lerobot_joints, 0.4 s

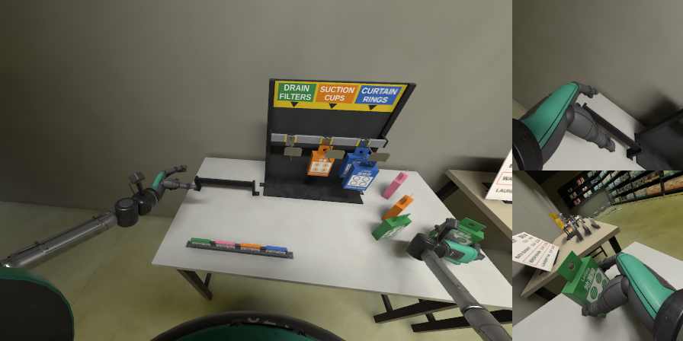R joints 9 35 -9 55 137 60 5, 432 -671 61, 72 -58 -38, -63 -78 0, 83, tips 15 -3 125, 22 98 127, 6 92 126, -9 40 59, -21 40 53. L joints -7 65 -21 104 138 12 -1, 509 309 188, 60 -71 -38, -76 -65 1, 96, tips 15 12 123, 24 -105 125, 6 -107 125, -10 -40 66, -21 -39 59. Torso joints 408. Base. Head 6 43. Camera 86 8 652, 72 7 -69, 10 -100 0
{"right_j1.pos": 9.3, "right_j2.pos": 35.0, "right_j3.pos": -9.4, "right_j4.pos": 54.9, "right_j5.pos": 136.6, "right_j6.pos": 59.9, "right_j7.pos": 5.0, "right_grip.pos": 87, "right_thumb_x.pos": 15.2, "right_thumb_y.pos": -3.4, "right_thumb_z.pos": 124.8, "right_index_x.pos": 21.7, "right_index_y.pos": 98.0, "right_index_z.pos": 126.6, "right_middle_x.pos": 6.4, "right_middle_y.pos": 91.8, "right_middle_z.pos": 125.6, "right_ring_x.pos": -9.4, "right_ring_y.pos": 40.4, "right_ring_z.pos": 59.1, "right_little_x.pos": -21.1, "right_little_y.pos": 40.3, "right_little_z.pos": 53.3, "left_j1.pos": -7.5, "left_j2.pos": 64.7, "left_j3.pos": -21.5, "left_j4.pos": 104.0, "left_j5.pos": 137.9, "left_j6.pos": 12.0, "left_j7.pos": -0.9, "left_grip.pos": 100, "left_thumb_x.pos": 15.2, "left_thumb_y.pos": 12.3, "left_thumb_z.pos": 123.0, "left_index_x.pos": 24.3, "left_index_y.pos": -105.2, "left_index_z.pos": 124.5, "left_middle_x.pos": 6.0, "left_middle_y.pos": -106.6, "left_middle_z.pos": 125.4, "left_ring_x.pos": -9.8, "left_ring_y.pos": -39.8, "left_ring_z.pos": 66.1, "left_little_x.pos": -21.1, "left_little_y.pos": -38.7, "left_little_z.pos": 59.2, "t1.pos": 407.9, "forward.pos": 0.0, "left.pos": 0.0, "turn_left.pos": 0.0, "pan.pos": 5.7, "tilt.pos": 43.0}

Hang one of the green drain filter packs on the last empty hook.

{"right_j1.pos": -5.2, "right_j2.pos": 39.7, "right_j3.pos": -4.5, "right_j4.pos": 80.5, "right_j5.pos": 144.1, "right_j6.pos": 69.7, "right_j7.pos": -3.0, "right_grip.pos": 71, "right_thumb_x.pos": 15.3, "right_thumb_y.pos": 4.2, "right_thumb_z.pos": 125.9, "right_index_x.pos": 22.1, "right_index_y.pos": 99.5, "right_index_z.pos": 125.9, "right_middle_x.pos": 6.4, "right_middle_y.pos": 87.7, "right_middle_z.pos": 125.5, "right_ring_x.pos": -9.5, "right_ring_y.pos": 40.5, "right_ring_z.pos": 59.0, "right_little_x.pos": -20.5, "right_little_y.pos": 40.5, "right_little_z.pos": 53.6, "left_j1.pos": -7.7, "left_j2.pos": 64.4, "left_j3.pos": -21.2, "left_j4.pos": 103.9, "left_j5.pos": 137.6, "left_j6.pos": 11.8, "left_j7.pos": -0.9, "left_grip.pos": 100, "left_thumb_x.pos": 15.4, "left_thumb_y.pos": 12.1, "left_thumb_z.pos": 123.1, "left_index_x.pos": 24.2, "left_index_y.pos": -105.4, "left_index_z.pos": 124.6, "left_middle_x.pos": 6.0, "left_middle_y.pos": -106.6, "left_middle_z.pos": 125.4, "left_ring_x.pos": -9.8, "left_ring_y.pos": -39.9, "left_ring_z.pos": 66.1, "left_little_x.pos": -20.8, "left_little_y.pos": -38.6, "left_little_z.pos": 59.2, "t1.pos": 408.8, "forward.pos": 0.0, "left.pos": -0.1, "turn_left.pos": 0.0, "pan.pos": 5.7, "tilt.pos": 43.0}
